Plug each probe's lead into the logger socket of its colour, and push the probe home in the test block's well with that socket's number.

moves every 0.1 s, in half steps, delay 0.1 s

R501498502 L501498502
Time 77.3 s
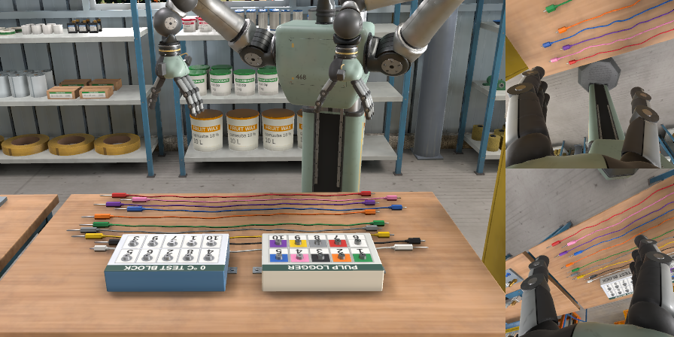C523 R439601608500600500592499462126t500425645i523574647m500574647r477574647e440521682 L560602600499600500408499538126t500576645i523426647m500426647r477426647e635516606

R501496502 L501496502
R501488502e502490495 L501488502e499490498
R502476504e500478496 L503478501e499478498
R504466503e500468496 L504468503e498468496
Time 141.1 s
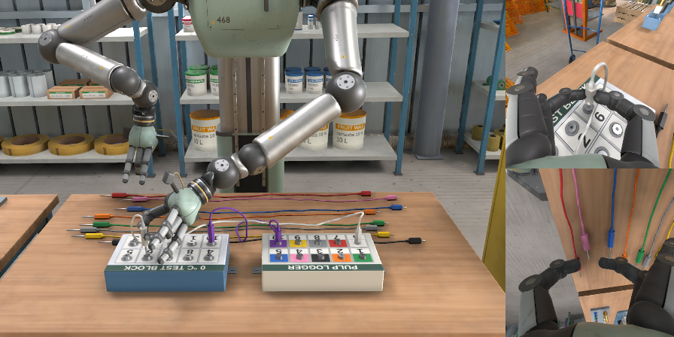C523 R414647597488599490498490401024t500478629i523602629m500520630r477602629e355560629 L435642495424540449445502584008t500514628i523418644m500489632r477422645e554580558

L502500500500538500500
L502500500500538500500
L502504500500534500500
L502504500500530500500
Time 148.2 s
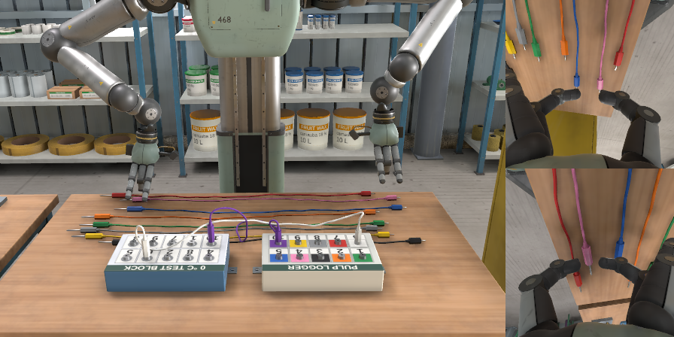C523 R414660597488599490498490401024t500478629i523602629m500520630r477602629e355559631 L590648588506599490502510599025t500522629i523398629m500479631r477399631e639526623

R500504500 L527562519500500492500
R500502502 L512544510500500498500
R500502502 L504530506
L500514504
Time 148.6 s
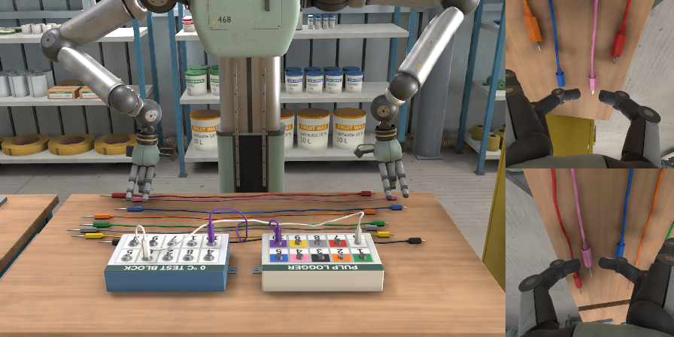C523 R414661597488599491498490401024t500478629i523602629m500520630r477602629e355560631 L595660591512599490503510599025t500522629i523398629m500479631r477399631e638530615

hold
L498498502
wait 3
R496500500
L498500502
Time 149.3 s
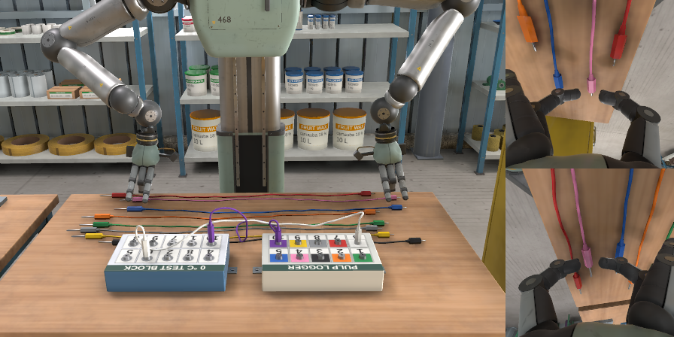C523 R414661597488599490498490401024t500478629i523602629m500520630r477602629e355560631 L595661591511599490503510599025t500522629i523398629m500479631r477399631e638531614

hold
hold
hold
R498512502500496500500 L500510498500490500500
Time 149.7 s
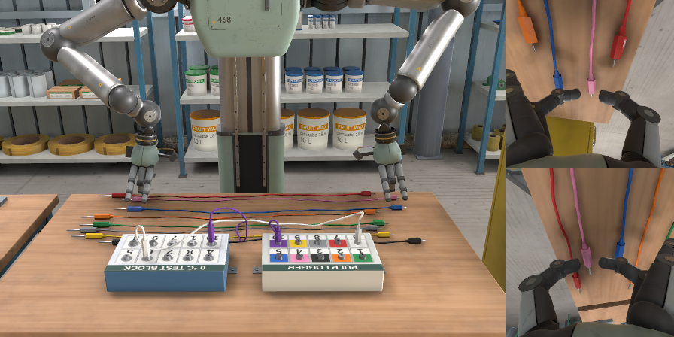C523 R414661597488599490498490401024t500478629i523602629m500520630r477602629e355559631 L595662591511599490503510599025t500522629i523398629m500479631r477399631e638531613

R498524504500490500500 L500524496500482500500
R500532504500490500500 L500532496500484500500e491528474
R500534502498494500500 L500532496500488500500e493526482
R502528502 L500526500
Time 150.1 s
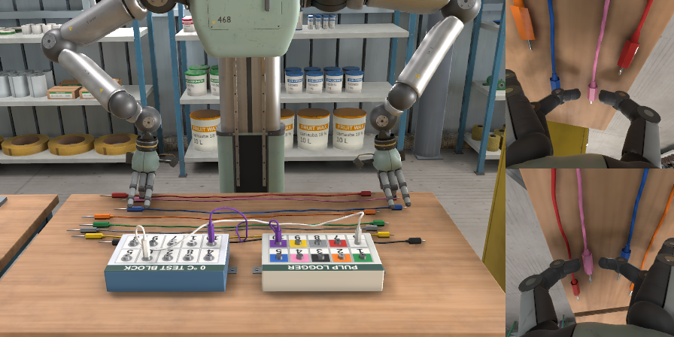C523 R414667597488599490503490401024t500478629i523602629m500520630r477602629e356560632 L595667590512599491492510599025t500522629i523398629m500479631r477399631e636535609

R500518502 L500518502498498500500
R500508502500500498500 L500510504
L500502502
Rt500500501
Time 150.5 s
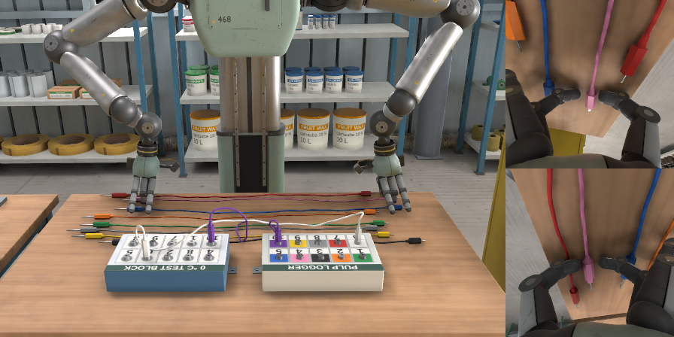C523 R414670597489599490504490401024t500478628i523602629m500520630r477602629e356561633 L595670590512599491490510599024t500521628i523398629m500479631r477399631e636538607

hold
Rt500501501m500499500 Lt500500501m500502500r500498498
R500502500t500504501m500495500 L500500500t500496501m500505500
R500504500 L500502500m500505500
Rt500504501m500495500 Lm500505500
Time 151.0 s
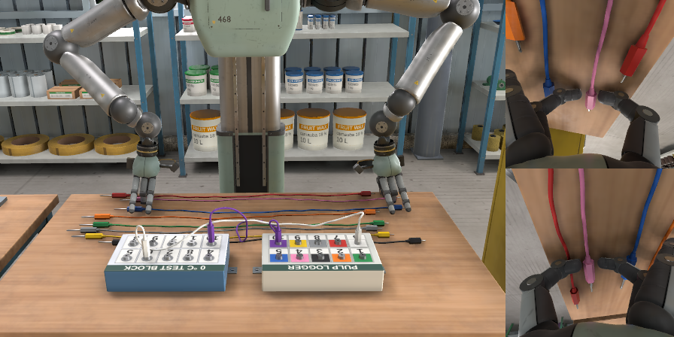C523 R414670597489599490504490401019t500480628i523602629m500518630r477602629e356561633 L595670590512599491490510599019t500520628i523398629m500482631r477400631e636538607

Rt500503501m500495500 Lt500497501m500505500
Rm500495500 Lm500505500
Rt500503501m500495500 Lt500498501m500503500
Rt500504499m500492496 Lt500494497i500501501m500513492r500499499
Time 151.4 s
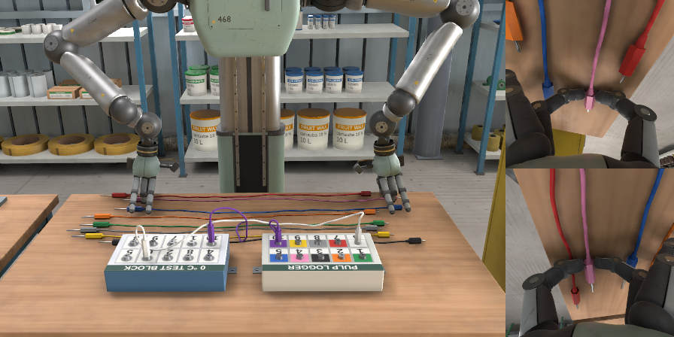C523 R414670597489599490504490401012t500483628i523602629m500513631r477602629e356561633 L595670591512599491491510599012t500517628i523398629m500487631r477400631e635538607

Rt500513493i500497503m500479485r500497503 Lt500486491i500504504m500525481r500502502
Rt500516490i500494505m500475481r500494505 Lt500480485i500507506m500532471r500505504
Rt500513493i500493505m500479486r500493505 Lt500483488i500507506m500528477r500506505
R500498498t500511495i500495504m500483490r500495504 L500496498t500483490i500507505m500527481r500506504
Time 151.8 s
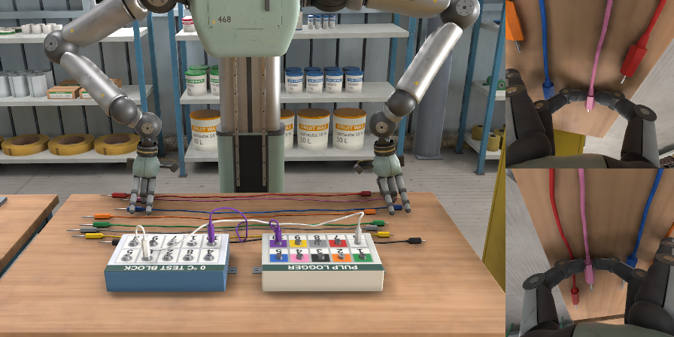C523 R414670597489599490504490401008t500484627i523598633m500511629r477598633e356561633 L595671590512599491491510599007t500515626i523402633m500489629r477403634e635538607

R500478496t500508497i500495504m500486493r500495504 L500480498i500505504m500527480r500504503
R504454490498502498500i500495504m500488494r500495504 L498458494498498502500t500483490i500504503m500528479r500504502
R515432472492510490500i500498501m500487492r500498501 L485436482496496510500t500483488i500505503m500528477r500505503
R527424453485516482500 L473426469495496518500t500485491i500504502m500524482r500506504
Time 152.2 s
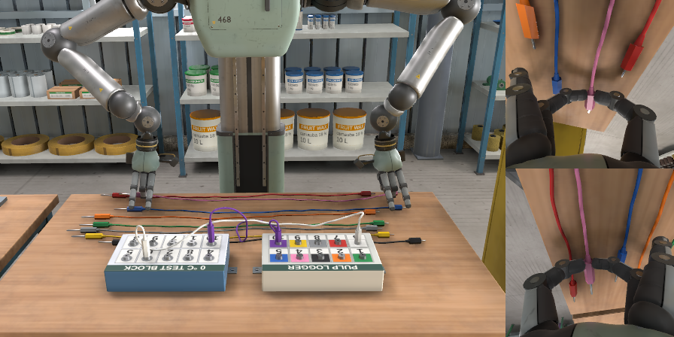C523 R415664595490599489502489401007t500485628i523592638m500510630r477592638e355559632 L594664589511599491489511599007t500515628i523408638m500490630r477410639e637535610

R536430439483518477500t500510495i500501499m500485491r500501499 L461432455491496524500t500489493i500504502m500520486r500507504
R542436427483520475500i500499501m500484490r500499501 L452442445491494526500t500490494i500506503m500517489r500507504
R544442423483522475500 L450450440491494528500t500491495i500507504m500516490r500504502
R545442419481522475500t500511494i500497502m500482489r500497502 L450452434491494528500i500506503r500503501
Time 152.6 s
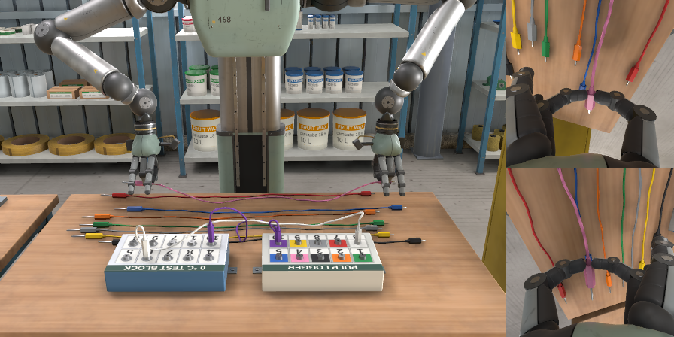C523 R423649581505597477485478404006t500485628i523592638m500510630r477592638e353553629 L585650578494599484483514598007t500515628i523415642m500490630r477417643e638527618

R544446423481520477500i500497502r500497502 L450456436491494528500i500504502r500502501
R542448423481520475500i500496503r500496503 L448458438489494528500i500503501r500503501
R542450423481522475500i500495503m500482488r500495503 L448460436489492528500
R542452423481522475500i500497502r500497502 L448462436491492528500t500490494i500502501r500502501
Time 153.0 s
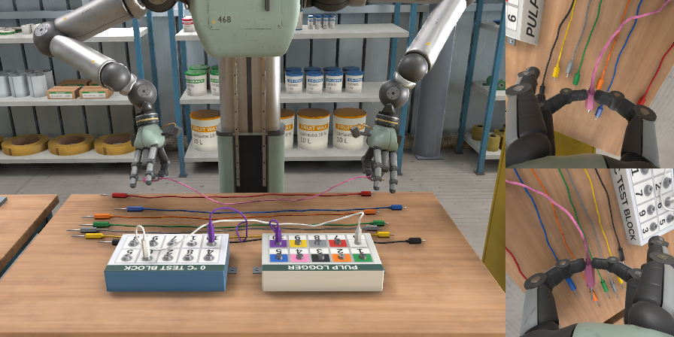C523 R433637563517591462465470411006t500485629i523589640m500510631r477589640e353555627 L574641564474594477476517596007t500515628i523421645m500490630r477421645e638525619

R542454423479522475500 L448466432491494528500
R540458423479520475500i500498501r500498501 L448468432489494528500
R538460423481520475500t500512492i500499501m500481486r500499501 L446468432489494528500
R538460425481522475500t500512493i500498501m500481487r500498501e526546495 L446470430489494528500
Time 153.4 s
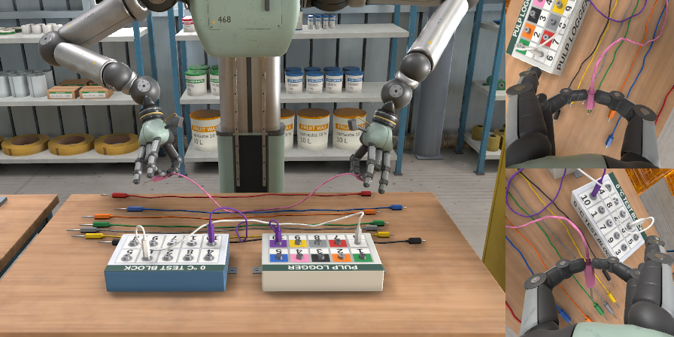C523 R441629548525582448448466421006t500485629i523586642m500510631r477586642e356561626 L564634551459586470469518593007t500515628i523422645m500490630r477422645e638527615

R538464427479522475500t500511494i500499500m500482488r500499500e532552499 L446472430489492530500
R538468427479522475500t500512492i500501499m500481486r500501499 L446476430489492530500
R536470427479522475500i500499500r500499500 L444478430489492530500t500489493m500517488r500501500
R536472429481522475500t500514491i500497501m500477483r500497501 L446480430489494530500t500490494m500516490e484524446
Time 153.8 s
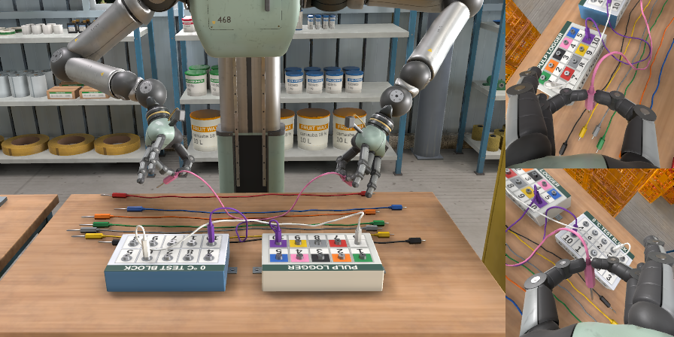C523 R450621531530568433430468436006t500485629i523584642m500510631r477584642e363573625 L551628535443572461460517590007t500515628i523422645m500490630r477422645e637531607

R536474431481522475500t500516489m500474480 L446482428487494530500t500489493m500517489
R536476431479522475500t500517489i500497501m500474479r500497501 L444482426487492530500i500501500
R534478433479520475500t500518488i500498501m500472478r500498501 L444486430489492530500
R534480435479522475500t500519487m500472477 L444484428489492530500
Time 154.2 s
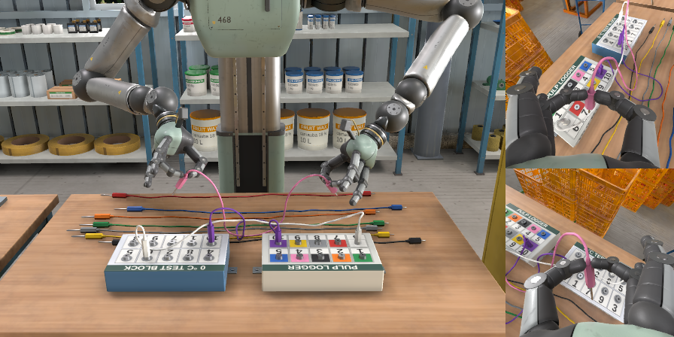C523 R457616514529553420416475452006t500486629i523581644m500510631r477581644e377588625 L539624519430554453452514587007t500515628i523422645m500490630r477423645e633538595

R534482437481522475500i500501500m500471476r500501500 L446486428489492530500t500488492m500519487
R534486437481522475500t500519486m500471475e585546477 L444490428489492530500t500486490m500522484
R532496439479522475500t500520486i500501499m500470474r500501499 L446502432489492530500t500484489i500499500m500525481
R530512445479522475500 L448518434489492530500t500482486m500528477
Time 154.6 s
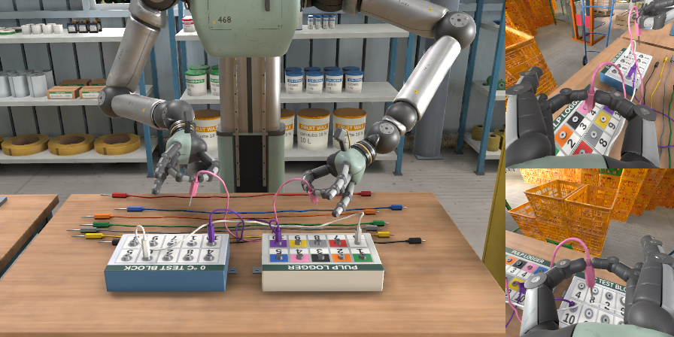C523 R466611498523533409405488472006t500486629i523581644m500510631r477581644e394599621 L526620500422531445445508583007t500515628i523423645m500490630r477423645e625548584

R523546461483518479500t500520485m500469472 L465552455491494522500t500480485m500530474e435578462
R511574478488514484500 L481576479494496514500t500479484m500531472
R504580492494508490500t500521484i500499501m500468471r500499501 L492576494
R502568502t500519486i500497501m500471475r500497501 L496560500498498502500t500482487i500502501m500528477r500501501
